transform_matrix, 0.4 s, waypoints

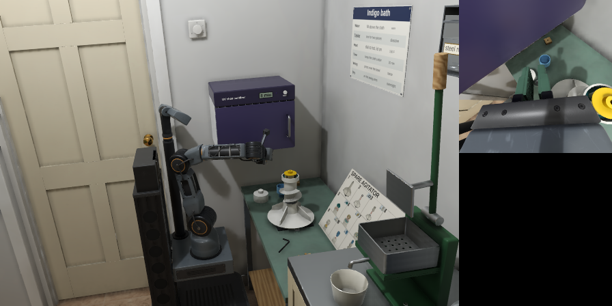R 389 44 299, 46 75 -47, 86 -52 1, 12. Base. Camera 8 -1577 963, 12 93 -36, 99 -15 -6
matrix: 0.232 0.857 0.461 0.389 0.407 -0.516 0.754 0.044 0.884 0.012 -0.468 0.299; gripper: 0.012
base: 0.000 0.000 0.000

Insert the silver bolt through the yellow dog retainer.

matrix: 0.265 0.849 0.457 0.448 0.448 -0.528 0.721 -0.026 0.853 0.014 -0.521 0.321; gripper: 0.000
